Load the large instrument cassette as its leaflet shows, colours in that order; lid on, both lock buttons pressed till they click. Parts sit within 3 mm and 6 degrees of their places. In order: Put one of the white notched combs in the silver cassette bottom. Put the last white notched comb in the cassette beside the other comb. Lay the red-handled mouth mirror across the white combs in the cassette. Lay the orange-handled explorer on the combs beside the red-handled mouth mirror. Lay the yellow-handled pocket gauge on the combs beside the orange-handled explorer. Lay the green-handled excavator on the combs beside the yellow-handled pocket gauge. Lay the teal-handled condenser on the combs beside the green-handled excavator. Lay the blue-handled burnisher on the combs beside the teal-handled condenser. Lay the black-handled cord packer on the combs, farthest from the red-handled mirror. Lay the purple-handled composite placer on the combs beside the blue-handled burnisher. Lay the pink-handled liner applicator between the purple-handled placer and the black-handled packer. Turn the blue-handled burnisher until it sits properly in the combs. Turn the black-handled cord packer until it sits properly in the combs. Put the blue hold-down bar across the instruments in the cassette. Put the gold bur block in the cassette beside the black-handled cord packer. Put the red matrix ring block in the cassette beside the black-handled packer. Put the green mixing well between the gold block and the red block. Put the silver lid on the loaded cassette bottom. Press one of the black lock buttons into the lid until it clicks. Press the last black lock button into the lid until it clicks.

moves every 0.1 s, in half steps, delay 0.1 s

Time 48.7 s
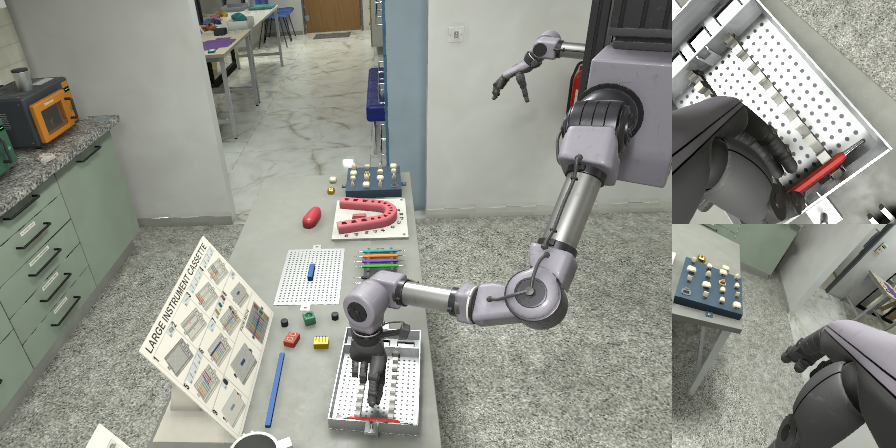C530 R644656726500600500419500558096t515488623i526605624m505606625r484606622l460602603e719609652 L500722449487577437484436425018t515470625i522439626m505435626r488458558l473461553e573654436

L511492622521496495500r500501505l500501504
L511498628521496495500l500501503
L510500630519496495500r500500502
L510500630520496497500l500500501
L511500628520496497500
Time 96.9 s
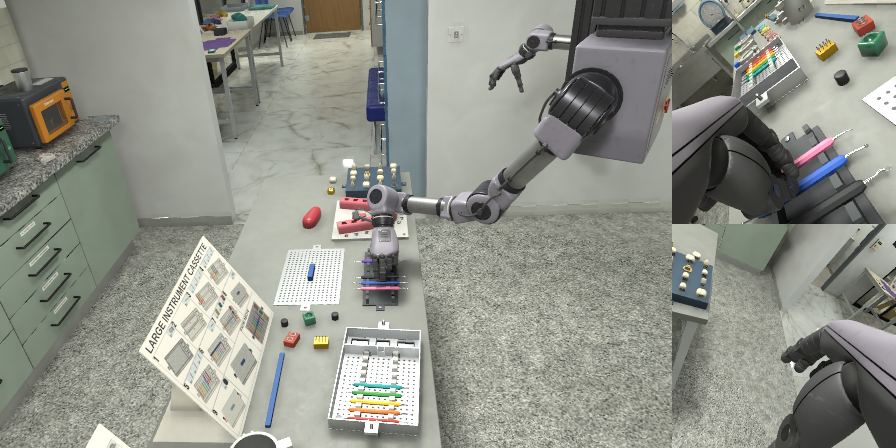C530 R649655756500600500419500558096t515488623i526605624m505606625r484606622l460602603e724610682 L511725561500599490508510599000t515457623i521446625m505447624r488459558l473461553e583668552

L491484383t500503502i500501501m500500502r500501509l500501507
L490498365501504498500t500501502i500502501m500502502
L490500365t500500502i500503501m500502501
L489500367502504501500t500498499i500502499m500502499
L491500368t501493498i500505498m500504498r500500499l500500499
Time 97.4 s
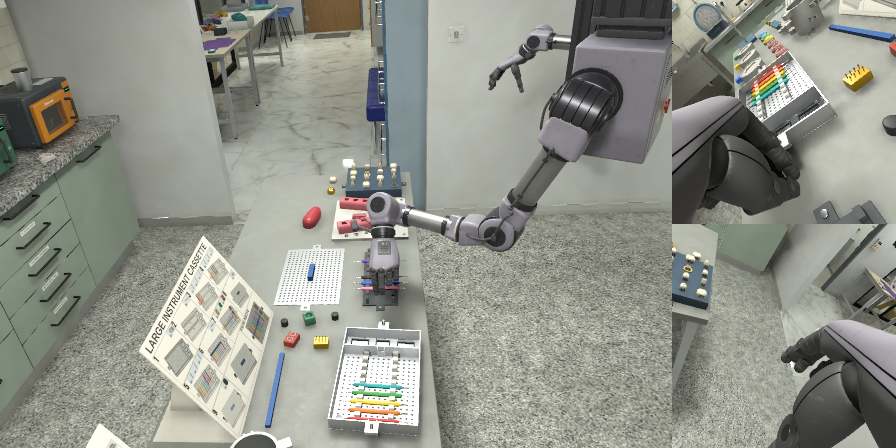C530 R649655756500600500419500558096t515488623i526605624m505606625r484606622l460602603e723609682 L508720532500600491510509599000t515459625i521447626m505449626r489460565l473462559e586676530

L493498412500502500500t501492497i500506498m500504498r500500497l500500497
Lt500495499i500504499m500502499
L497500501r500500497l500500498
Lr500499497l500499498
Lr500499498
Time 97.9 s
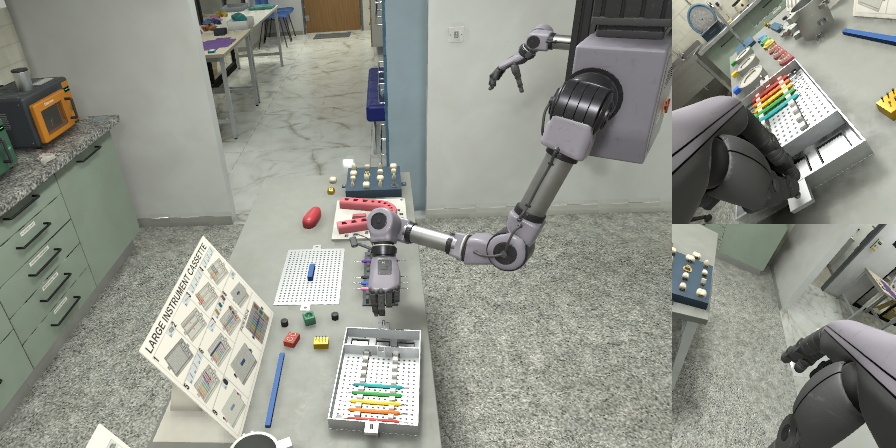C530 R649655756500600500419500558096t515488623i526605624m505606625r484606622l460602603e724609682 L507719514499600492512508599000t515458625i521448626m505450625r489460563l473462556e586677513

hold
L500500500r500500501
Ll500501501
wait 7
Lt501496498i500503499
hold
hold
L503500525
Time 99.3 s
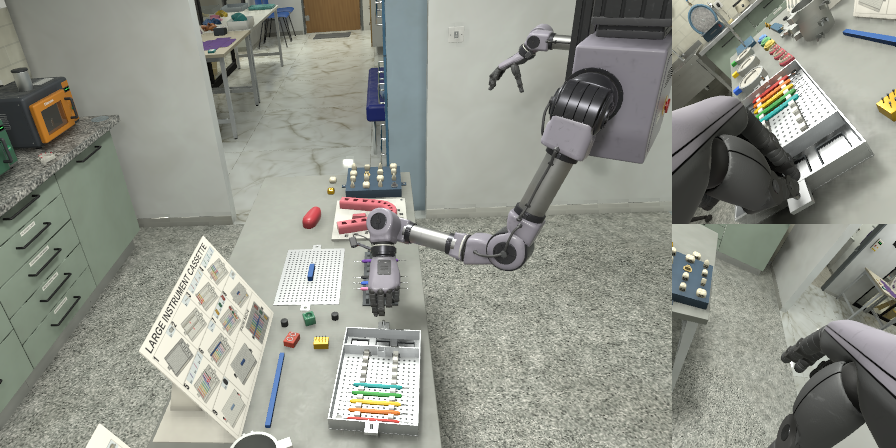C530 R649655756500600500419500558096t515488623i526605624m505606625r484606622l460602603e723609682 L507719514499600492511508599000t515458624i521448626m505450625r488459562l473462556e586677513

L505500553500498500500t500498499i500501499m500499500
L507502588t500504500i501494501m500494501r500501502l500500502
L508502608497496501500t500508500i501489501m500490500r500501504l500500503
L511502622497496501500i501492500r500501504l500500503
L511500626498496499500
